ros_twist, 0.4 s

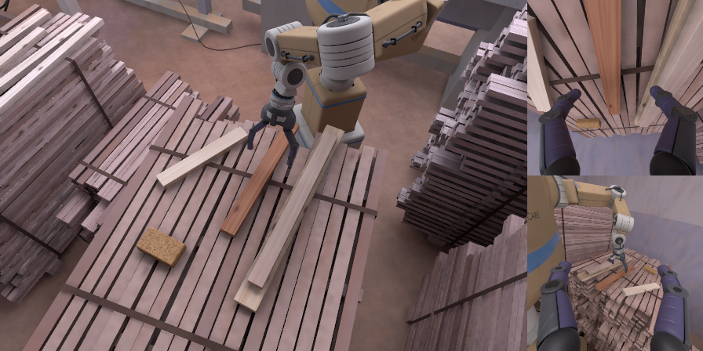R 270 -75 1342, 8 99 -7, 98 -7 18, 126, tips 0 -74 146, 0 74 147. L 382 335 1094, 28 29 -92, -71 71 1, 104, tips 0 61 146, 0 -60 147. Camera 568 850 1874, -16 -49 -85, -95 31 0

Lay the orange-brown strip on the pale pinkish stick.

right_twist: {linear: {x: -0.001, y: 0.001, z: 0.000}, angular: {x: 0.00, y: 0.00, z: 0.00}}
right_gripper: {position: 0.126}
right_thumb: {thumb_x: 0.000, thumb_y: 0.000, thumb_z: 0.000}
right_index: {index_x: 0.000, index_y: 0.000, index_z: 0.000}
left_twist: {linear: {x: 0.009, y: -0.016, z: -0.032}, angular: {x: 0.00, y: 0.01, z: 0.00}}
left_gripper: {position: 0.105}
left_thumb: {thumb_x: 0.000, thumb_y: 0.000, thumb_z: 0.000}
left_index: {index_x: 0.000, index_y: 0.000, index_z: 0.000}
